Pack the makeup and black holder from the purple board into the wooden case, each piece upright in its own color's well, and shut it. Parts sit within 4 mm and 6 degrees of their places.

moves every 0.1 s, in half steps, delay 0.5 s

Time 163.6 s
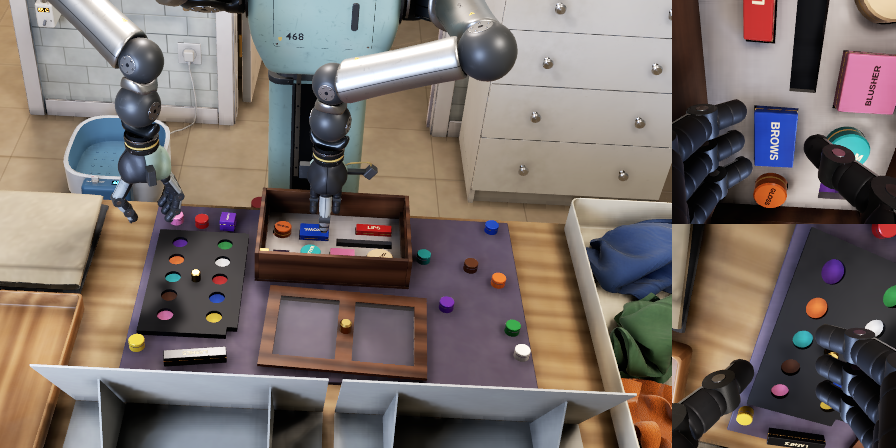C541 R428793587500600501590500544043t500469645i523530647m500530647r477530647e381693636 L512810612500600499498499400042t500524645i523466647m500464646r477470646e576705602

R536528421498448501500e571534442 L620468487e601492584
R534532419499448498500e579532446 L622470489e596504591
R534530419497448500500e584536449 L622472489e588516594
R533530420497450500500e590544453 L623470488e572518593
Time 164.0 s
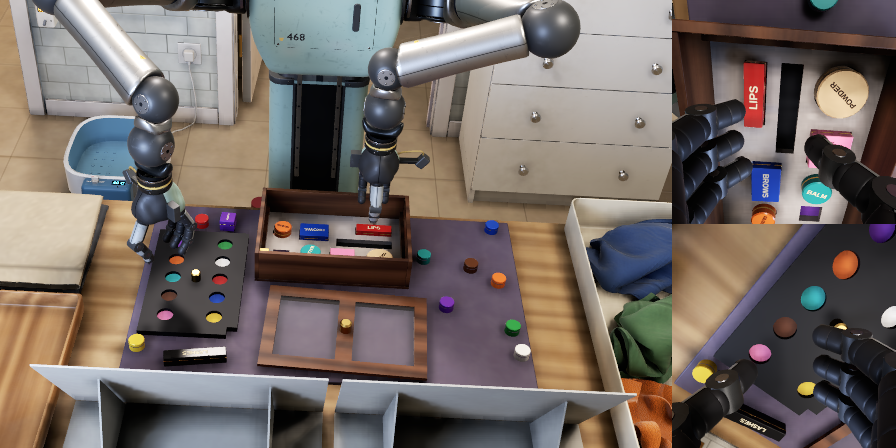C541 R435799569500600501567499574039t500471644i523529646m500529646r477529646e393698622 L537801610500600499498499400042t500524645i523465647m500464646r477470646e603698612

R531530424497452500500e592552459 L620472487500500497500
R527530430498454501500e602558463 L618474487
R522526443498464501500e597556472 L609478488
R514518459497474500500e575548484 L596482491
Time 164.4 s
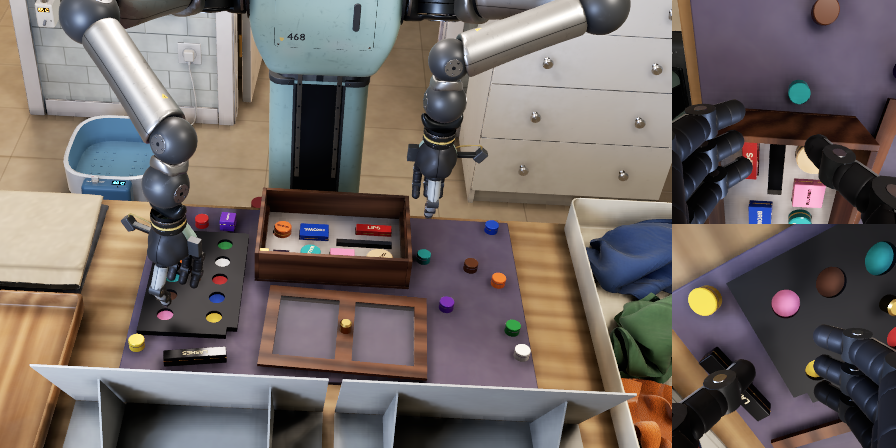C541 R444807548500600501529499596041t500470644i523529646m500529646r477529646e413706607 L566793606499600500498500400042t500524645i523465647m500464646r477470646e632698638

R506510478497486500500 L577486492
L554488495
L526492498
hold
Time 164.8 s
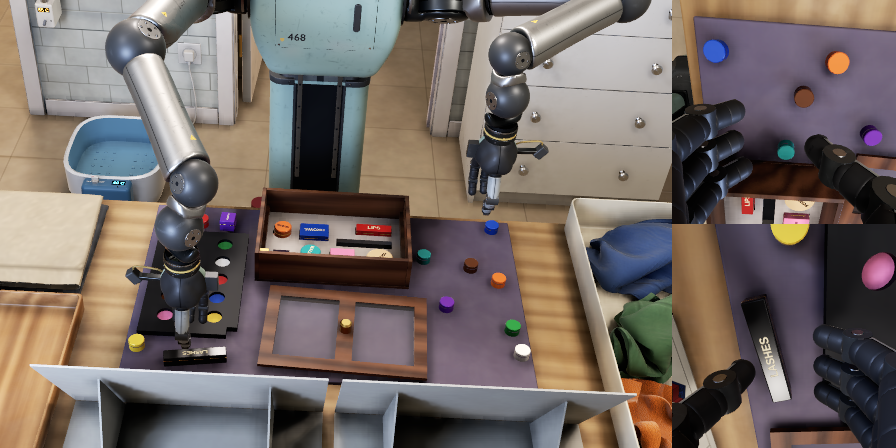C541 R451814532500600501494499600041t500470644i523529646m500529646r477529646e433717599 L592788604499600500497500400042t500524645i523465647m500464646r477470646e644704656

hold
hold
hold
L498498504
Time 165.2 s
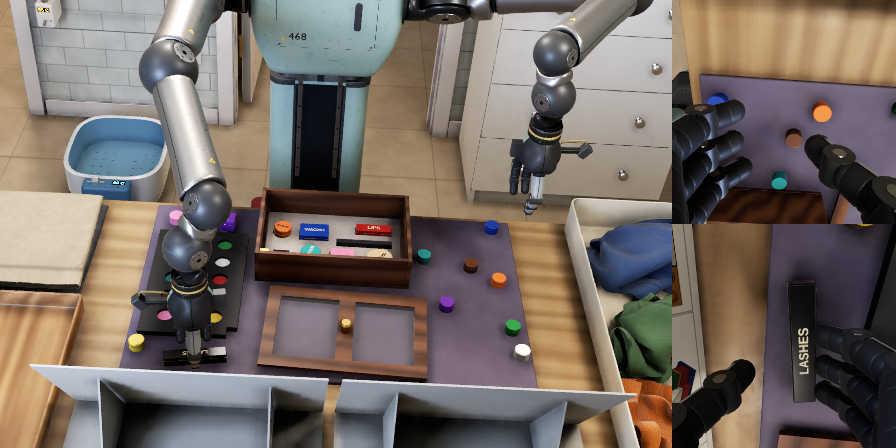C541 R453816528500600501485499599041t500470644i523529646m500529646r477529646e439720599 L607786602499600500497500400042t500524645i523465647m500464646r477470646e646704662

R496498505
R495498506
hold
hold
